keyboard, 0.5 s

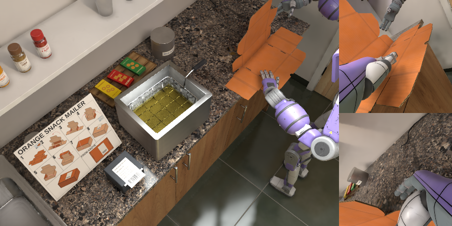R 581 1196 1417, -56 19 -81, -71 40 58, 84, tips 15 -3 124, 21 95 125, 5 96 125, -12 96 122. L 478 1336 1016, 2 96 29, -6 29 -95, 29, tips 56 -104 74, 26 -144 97, 4 -151 106, -18 -145 98. Base. Camera 2234, 0 83 55, 100 1 0

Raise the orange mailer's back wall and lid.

R> a14 f8 w6 k9 e6 l5 x3 thumb 0 1 0 L> d3 f23 w45 k2 q4
